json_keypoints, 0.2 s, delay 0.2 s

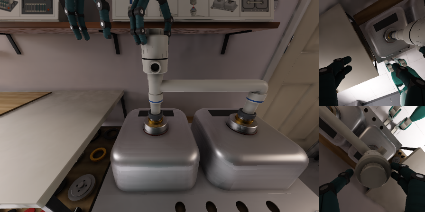R 557 13 284, -1 0 -100, -73 68 1, 85, tips 0 -51 146, 12 50 147, -12 51 147. L 551 181 297, 0 0 -100, -49 -87 0, 93, tips 0 56 146, 12 -55 147, -12 -55 146. Base. Head 0 30. Camera 198 0 268, 87 0 -50, 0 -100 0
{"right": {"points": [557.7, 13.0, 404.1, 595.0, -22.8, 283.8, 518.3, 48.5, 284.4], "thumb": [0.0, -51.4, 145.6], "index": [11.5, 50.3, 146.5], "middle": [-11.5, 50.5, 146.6]}, "left": {"points": [551.1, 181.3, 417.2, 523.3, 132.0, 297.2, 578.7, 230.8, 297.3], "thumb": [0.0, 55.7, 145.6], "index": [11.5, -54.6, 146.9], "middle": [-11.5, -54.6, 146.5]}, "base": [0.0, 0.0, 0.000], "head": [0.000, 0.522]}

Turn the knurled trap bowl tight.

{"right": {"points": [557.4, 14.2, 403.0, 594.0, -21.2, 282.8, 518.9, 49.2, 283.2], "thumb": [0.0, -48.0, 145.6], "index": [11.5, 47.9, 146.5], "middle": [-11.5, 48.2, 146.6]}, "left": {"points": [551.0, 181.4, 417.5, 523.2, 132.0, 297.5, 578.6, 231.0, 297.5], "thumb": [0.0, 56.0, 145.6], "index": [11.5, -54.2, 146.8], "middle": [-11.5, -54.1, 146.4]}, "base": [-0.1, 0.0, 0.000]}
